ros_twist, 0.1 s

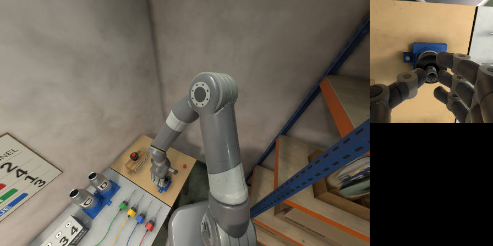R 379 205 835, -7 4 -100, -77 64 8, 14, tips 0 -19 175, 30 15 178, 0 18 178, -30 15 178. Base. Camera 21 141 1628, 71 -14 -69, -19 -98 0

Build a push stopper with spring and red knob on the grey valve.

twist: {linear: {x: 0.000, y: -0.005, z: -0.013}, angular: {x: 0.00, y: 0.00, z: 0.00}}
gripper: {position: 0.000}
thumb: {thumb_x: 0.000, thumb_y: 0.000, thumb_z: 0.000}
index: {index_x: 0.000, index_y: 0.000, index_z: 0.000}
middle: {middle_x: 0.000, middle_y: 0.000, middle_z: 0.000}
ring: {ring_x: 0.000, ring_y: 0.000, ring_z: 0.000}
cmd_vel: {linear: {x: 0.000, y: 0.000}, angular: {z: 0.00}}
